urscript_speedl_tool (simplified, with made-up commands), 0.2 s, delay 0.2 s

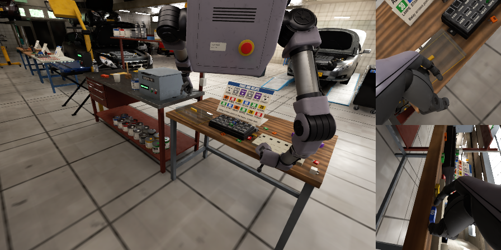R 492 621 847, 70 59 40, -39 -15 91, 23, tips 13 20 124, 23 73 125, 5 43 74, -11 40 66, -27 38 59. L -12 414 1329, -41 82 -40, -72 -56 -40, 24, tips 15 -20 124, 23 -73 125, 5 -44 74, -11 -40 66, -27 -38 59. Base. Camera 631, 2 46 89, 100 -4 0

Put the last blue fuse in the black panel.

right: speedl(in_tool([0.000, 0.000, 0.000, 0.00, 0.00, 0.00]), a=5)
right: rq_move(248)
right: set_thumb([0.005, 0.062, -0.012])
right: set_index([-0.005, -0.060, -0.015])
right: set_middle([0.000, 0.000, -0.008])
right: set_ring([0.000, 0.000, -0.005])
right: set_little([0.000, 0.000, -0.005])
left: speedl(in_tool([0.000, 0.000, 0.000, 0.00, 0.00, 0.00]), a=5)
left: rq_move(192)
left: set_thumb([0.000, 0.000, 0.000])
left: set_index([0.000, 0.000, 0.000])
left: set_middle([0.000, 0.000, 0.000])
left: set_ring([0.000, 0.000, 0.000])
left: set_little([0.000, 0.000, 0.000])
set_base([0.000, 0.000, 0.00])
